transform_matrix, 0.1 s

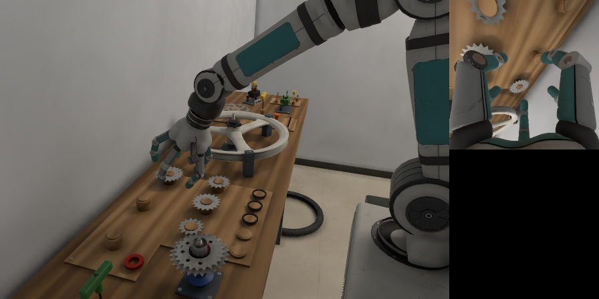R 600 -21 142, 42 -1 -91, 84 -38 39, 99, tips 0 -57 147, 55 -18 146, 34 47 147, -34 46 147, -55 -17 146. Camera 200 604 553, 35 -83 -44, -91 -40 2
matrix: 0.351 0.837 0.419 0.600 0.924 -0.383 -0.008 -0.021 0.154 0.390 -0.908 0.142; gripper: 0.099; thumb: 0.000 -0.057 0.147; index: 0.055 -0.018 0.146; middle: 0.034 0.047 0.147; ring: -0.034 0.046 0.147; little: -0.055 -0.017 0.146

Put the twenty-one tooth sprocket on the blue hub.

matrix: 0.469 0.806 0.361 0.637 0.871 -0.489 -0.041 -0.064 0.143 0.334 -0.932 0.131; gripper: 0.100; thumb: 0.000 -0.058 0.147; middle: 0.034 0.047 0.146; ring: -0.034 0.047 0.146; little: -0.054 -0.018 0.146
